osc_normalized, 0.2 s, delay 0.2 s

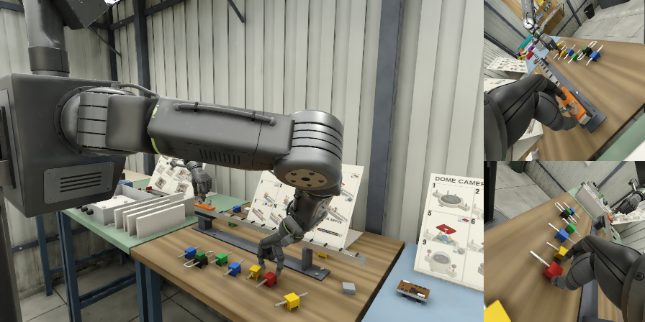R 433 -267 46, 0 0 -100, 0 100 0, 20, tips 13 17 105, 13 62 105, 6 36 62, -8 34 55, -18 33 50. L 559 162 127, -1 -2 -100, 17 99 -2, 24, tips 13 -14 104, 12 -64 105, 6 -36 62, -8 -34 55, -18 -33 49. Base. Camera -132 -663 454, 74 65 -17, 66 -75 -1

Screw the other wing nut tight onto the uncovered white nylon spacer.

[0.000, 0.000, 0.000, 0.000, 0.000, 0.000, 0.51, 0.000, 0.000, 0.000, 0.000, 0.000, 0.000, 0.000, 0.000, 0.000, 0.000, 0.000, 0.000, 0.000, 0.000, 0.000, -0.023, 0.035, 0.020, 0.000, 0.000, 0.000, 0.40, 0.000, 0.000, 0.000, 0.000, 0.000, 0.000, 0.000, 0.000, 0.000, 0.000, 0.000, 0.000, 0.000, 0.000, 0.000, 0.000, 0.000, 0.000]
